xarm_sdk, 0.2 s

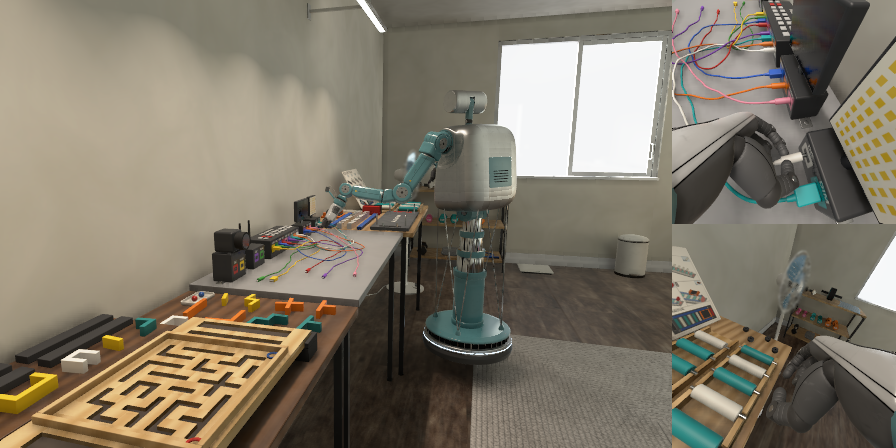R 541 -235 188, 33 27 -90, 64 -77 0, 9, tips 18 30 106, 18 64 108, 6 43 74. L 379 703 31, 65 17 -74, 66 -61 44, 1, tips 18 -35 106, 21 -56 109, 7 -46 63. Base. Camera -1476 1895 436, 81 -56 -18, -57 -82 0
right.set_servo_cartesian([541.1, -235.0, 188.0, 179.8, -25.2, 40.2])
right.set_gripper_position(80)
right.move_thumb(17.6, 29.9, 106.1)
right.move_index(17.5, 64.3, 108.1)
right.move_middle(6.3, 43.5, 74.3)
left.set_servo_cartesian([378.8, 702.8, 30.9, 149.4, -30.8, 64.1])
left.set_gripper_position(8)
left.move_thumb(18.3, -34.9, 106.2)
left.move_index(20.7, -56.1, 108.7)
left.move_middle(6.6, -45.5, 62.5)
base.move(0.0, 0.0, 0.0)

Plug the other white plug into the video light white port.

right.set_servo_cartesian([541.3, -234.9, 188.0, 179.8, -25.2, 40.2])
right.move_thumb(17.7, 29.6, 106.2)
right.move_index(17.5, 64.0, 108.0)
right.move_middle(6.2, 43.4, 73.7)
left.set_servo_cartesian([380.8, 704.8, 32.6, 149.9, -30.9, 65.0])
left.set_gripper_position(0)
left.move_thumb(19.8, -44.9, 100.9)
left.move_index(20.7, -45.6, 101.6)
left.move_middle(6.6, -45.5, 62.6)
